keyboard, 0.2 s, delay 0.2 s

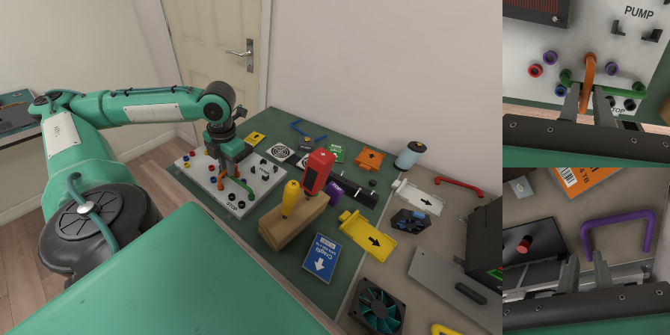R 869 424 87, 18 97 -18, 72 0 70, 20. L -71 395 380, 1 100 0, 75 0 -66, 19. Base. Camera 475, 0 71 70, 100 0 0

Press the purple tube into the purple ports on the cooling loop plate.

R> d1 f15 s1 L> r22
